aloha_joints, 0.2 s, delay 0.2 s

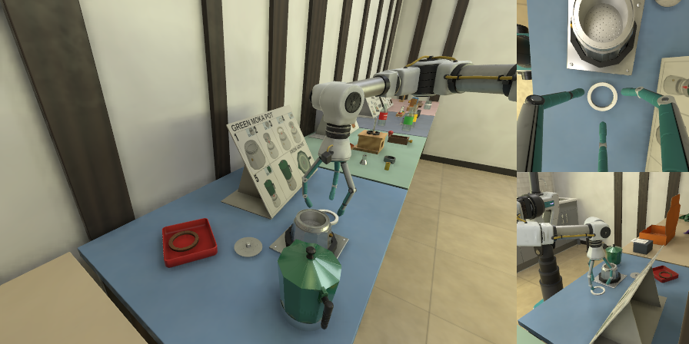R joints 94 50 -96 105 -93 83 -95, 498 -169 49, 0 0 -100, 86 -50 0, 83, tips 0 -48 199, 42 24 200, -41 24 200. Torso joints 286. Camera 373 439 419, 46 -78 -41, -86 -51 0
[1.645, 0.869, -1.684, 1.827, -1.618, 1.449, -1.652, 0.47, 0.000, -0.048, 0.199, 0.042, 0.024, 0.200, -0.041, 0.024, 0.200, 0.286]

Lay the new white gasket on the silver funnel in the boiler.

[1.631, 0.863, -1.690, 1.821, -1.630, 1.441, -1.652, 0.47, 0.000, -0.048, 0.199, 0.042, 0.024, 0.200, -0.041, 0.024, 0.200, 0.286]
